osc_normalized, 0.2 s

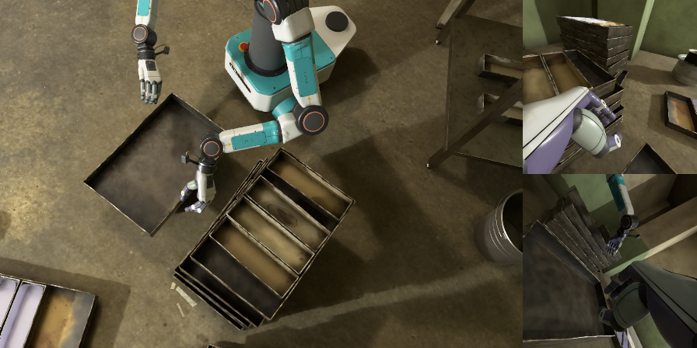R 506 -24 286, 45 41 -80, 6 87 48, 24, tips 15 28 122, 21 67 123, 4 67 123, -12 68 120, -28 69 108. L 608 408 341, 65 -13 -75, -4 -99 13, 24, tips 15 -28 122, 21 -67 123, 4 -67 122, -13 -67 120, -28 -69 108. Camera 766 830 1773, -27 -25 -93, -83 55 10

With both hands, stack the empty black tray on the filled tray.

[-0.016, -0.028, -0.138, -0.123, -0.145, 0.127, 0.48, 0.000, 0.000, 0.000, 0.000, 0.000, 0.000, 0.000, 0.000, 0.000, 0.000, 0.000, 0.000, 0.000, 0.000, 0.000, 0.090, -0.090, -0.207, -0.008, 0.025, 0.062, 0.49, 0.000, 0.000, 0.000, 0.000, 0.000, 0.000, 0.000, 0.000, 0.000, 0.000, 0.000, 0.000, 0.000, 0.000, 0.000]
